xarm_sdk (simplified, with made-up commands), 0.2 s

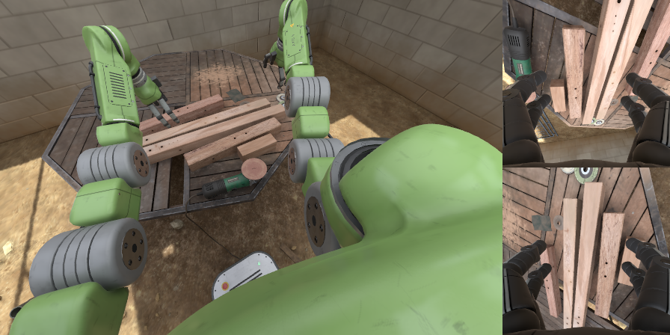R 717 -526 383, 37 -12 -92, -93 -6 -36, 104, tips 18 -60 147, 18 60 147, -18 60 147, -18 -60 147. L 721 -26 376, 17 -20 -96, 99 4 17, 104, tips 18 60 147, 18 -60 147, -18 -60 147, -18 60 147. Camera 95 -39 810, 47 -27 -84, -50 -87 0
right.set_servo_cartesian([716.9, -526.1, 382.6, -158.4, -7.6, -89.5])
right.set_gripper_position(699)
right.move_thumb(18.4, -59.7, 146.7)
right.move_index(18.4, 60.0, 146.8)
right.move_middle(-18.4, 60.0, 146.9)
right.move_ring(-18.4, -60.0, 146.9)
left.set_servo_cartesian([721.4, -26.1, 375.8, 170.2, 11.9, 90.1])
left.set_gripper_position(698)
left.move_thumb(18.4, 59.8, 146.6)
left.move_index(18.4, -59.7, 146.7)
left.move_middle(-18.4, -59.7, 146.7)
left.move_ring(-18.4, 59.8, 146.7)

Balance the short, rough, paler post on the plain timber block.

right.set_servo_cartesian([716.8, -525.4, 372.6, -158.4, -7.6, -89.6])
right.set_gripper_position(702)
right.move_thumb(18.4, -59.8, 146.6)
right.move_index(18.4, 59.8, 147.1)
right.move_middle(-18.4, 59.8, 147.1)
right.move_ring(-18.4, -59.8, 147.1)
left.set_servo_cartesian([721.0, -26.1, 365.1, 170.2, 11.9, 90.1])
left.set_gripper_position(701)
left.move_thumb(18.4, 60.0, 146.5)
left.move_index(18.4, -60.1, 146.6)
left.move_middle(-18.4, -60.1, 146.6)
left.move_ring(-18.4, 60.1, 146.6)
